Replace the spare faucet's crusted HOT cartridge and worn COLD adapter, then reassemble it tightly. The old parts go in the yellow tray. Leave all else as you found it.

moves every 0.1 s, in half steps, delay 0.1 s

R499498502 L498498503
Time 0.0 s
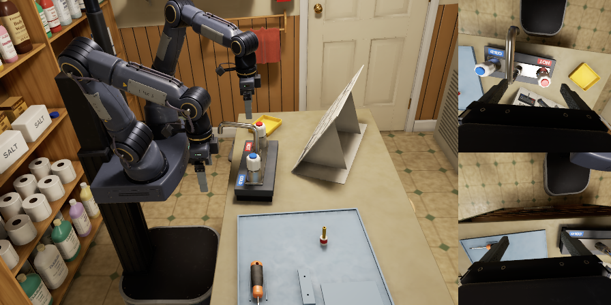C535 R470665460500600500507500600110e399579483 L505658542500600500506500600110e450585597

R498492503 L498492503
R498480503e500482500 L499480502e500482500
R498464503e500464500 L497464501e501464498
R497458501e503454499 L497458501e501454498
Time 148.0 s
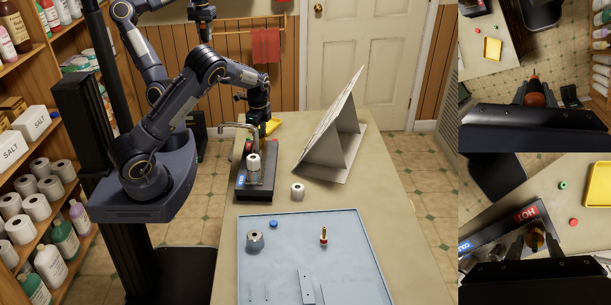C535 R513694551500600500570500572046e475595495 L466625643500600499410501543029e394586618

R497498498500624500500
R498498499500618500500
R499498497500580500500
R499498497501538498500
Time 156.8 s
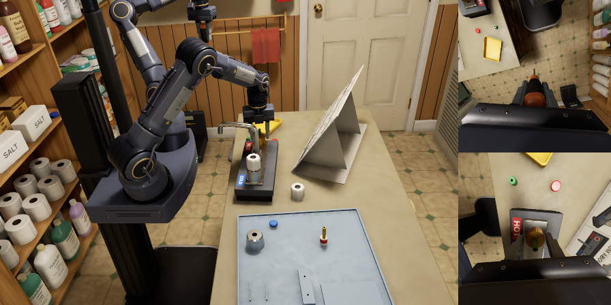C535 R513694550500600500600500499046e470592501 L466625642500600499410501543029e394586618

R498498499500500500460
R498498499501500498460
R498500496501500498460
R497500498500500500490
R497500498500500500490
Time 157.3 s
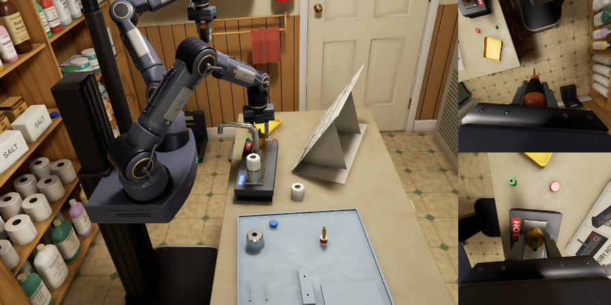C535 R513694551500600500600500499037e470592501 L466625643500600499410501543029e394586618

R497500498500478500490
R497498498500434500500
R497498498500394500500e526514469
R497498498500380500500
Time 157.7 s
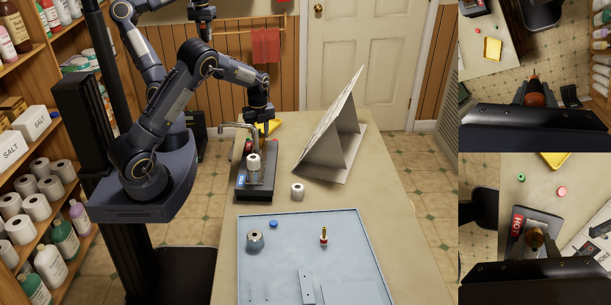C535 R513694551500600500593500538037e472593498 L466625643500600499410501543029e394586618

R497498498500376500500
R497498498500380500500
R497498498500378500500
R497498498502378501500e530524469
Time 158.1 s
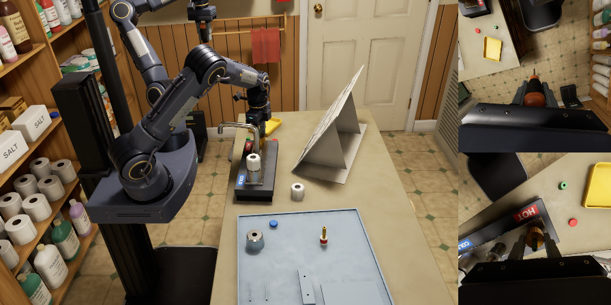C535 R513694551501600500531500595037e477596492 L466625643500600499410501543029e394586618

R497498498500380500500
R497498498500378500500
R497498498500378500500
R497498498499380502500e525528478
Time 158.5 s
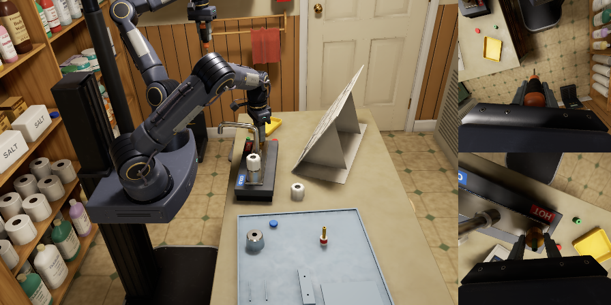C535 R513694550501600500449500586037e482601486 L466625643500600499410501543029e394586618

R497498498499376502500
R497498498500378500500
R497498498500380500500
R497498498500378500500e520532482
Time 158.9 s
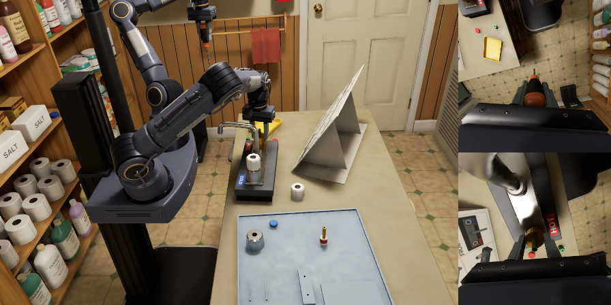C535 R513694550500600500401500517037e487606482 L466625643500600499410501543029e394586618

R497498498500378500500
R497498498500378500500
R497498498500376500500
R497498498500376500500
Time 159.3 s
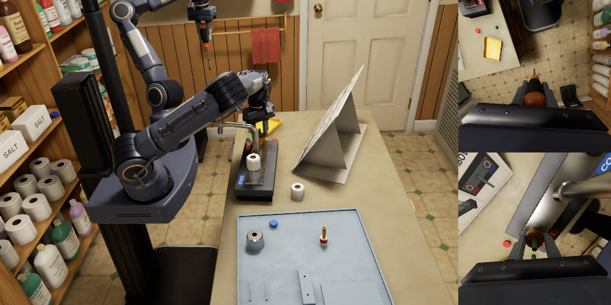C535 R513694550500600500422500437037e490611479 L466625643500600499410501543029e394586618

R497498498500376500500e516530489
R497498498499378502500
R497498498499380502500
R497498498500380500500e512528491
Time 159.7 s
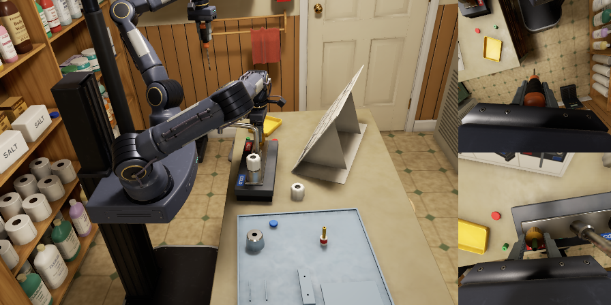C535 R513694551500600500498500400037e493617477 L466625642500600499410501543029e394586618

R497498498500380500500
R497498498500378500500
R497498498500400500500
R497498498500444500500
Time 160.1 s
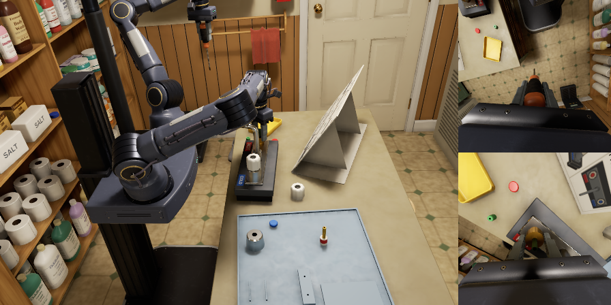C535 R513694551500600500571500430037e495621475 L466625643500600499410501543029e394586618

hold
hold
R497498498500500500500
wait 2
R497498498500500500510
R497498498500500500509
hold
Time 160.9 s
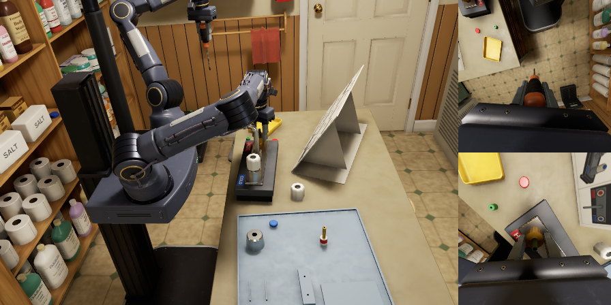C535 R513694551500600500576500436037e495622475 L466625643500600499410501543029e394586618

hold
hold
hold
R498500499500522500500e502502501
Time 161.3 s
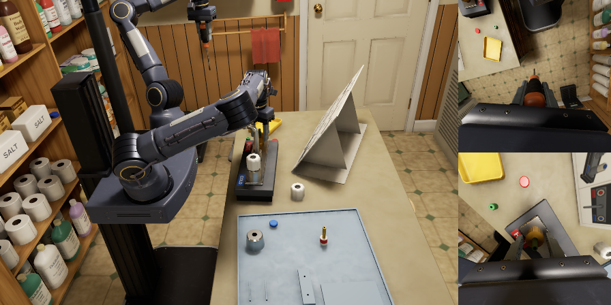C535 R513694550500600500576500436046e495621475 L466625643500600499410501543029e394586618

R497500498500568500500
R498498496500606500500
R498498499500620500500e490478508
R498498499500622500500
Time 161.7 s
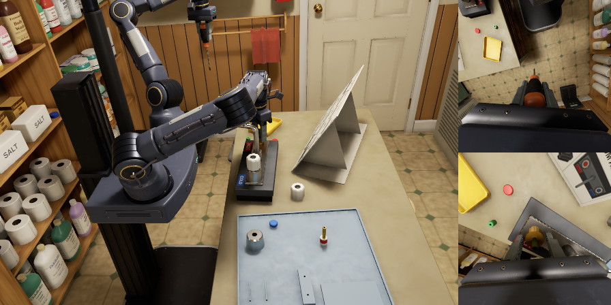C535 R513694550500600500525500403046e494618476 L466625643500600499410501543029e394586618

R498498499500620500500
R497498498500622500500e489476510
R498498499500622500500
R497498498500620500500
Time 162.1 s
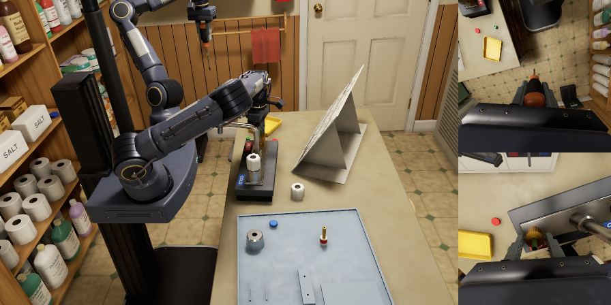C535 R512694550499600500443499418046e491614478 L466625642500600499410501543029e394586618

R498498499500624500500e486476512
R497498498500622500500
R498498499500620500500
R498496499500622500500e483474516
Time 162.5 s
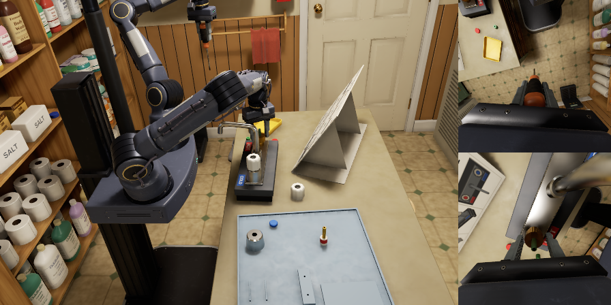C535 R513694551500600500401500490046e488608481 L466625643500600499410501543029e394586618

R498498499500622500500
R499498497500622500500
R497500498500622500500
R497498498500622500500e481478519
